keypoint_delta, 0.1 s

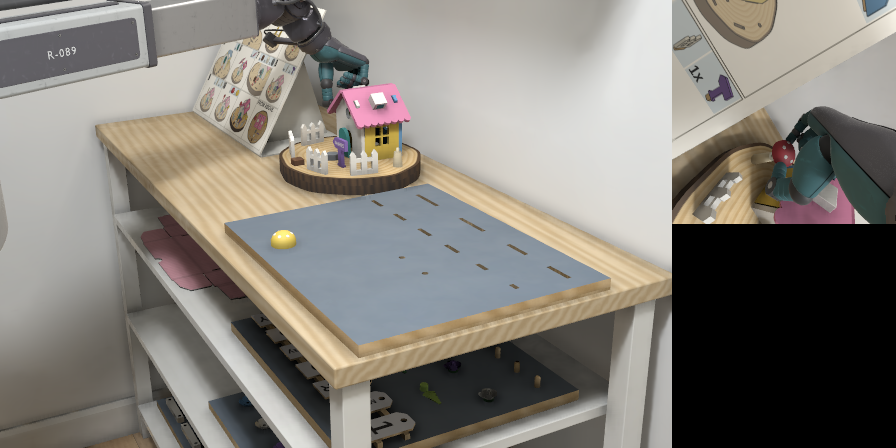R 11 411 1682, 15 97 -20, 76 1 65, 12, tips 17 25 104, 17 72 106, 7 33 71, -8 29 64, -17 31 57. Base. Camera 505, -1 36 93, 100 3 0

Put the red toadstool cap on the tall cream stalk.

R499505499511501508493500492t500505498i501495498m500500500r499501499l501500501 B500500500
